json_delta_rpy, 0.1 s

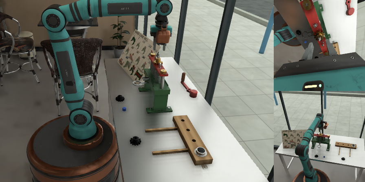R 510 -43 340, 0 0 -100, 99 -12 0, 42. Base. Camera 156 -1301 810, 16 85 -50, 99 -16 5

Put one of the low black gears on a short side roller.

{"arm": {"position": {"x": 0.8, "y": 1.2, "z": -0.3}, "rotation": {"roll": -0.1, "pitch": 0.1, "yaw": 0.0}}, "base": {"forward": -6.0, "left": -3.6, "turn_left": 0.0}}
